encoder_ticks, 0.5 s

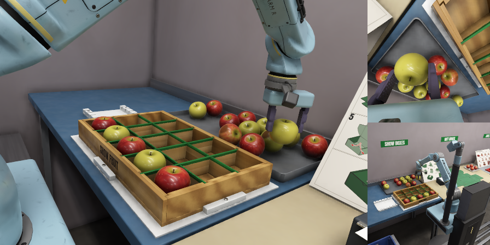R joints 7 46 13 83 -26 61 -70, 654 10 109, -1 3 -100, -88 48 2, 64. Torso joints 486. Base. Camera 106 -357 299, 58 75 -30, 80 -59 8
2128,2576,2192,2989,1751,2745,1253,64,486,0,0,2048

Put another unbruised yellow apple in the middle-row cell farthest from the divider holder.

2124,2421,2177,3293,1818,2564,1419,61,486,0,0,2048
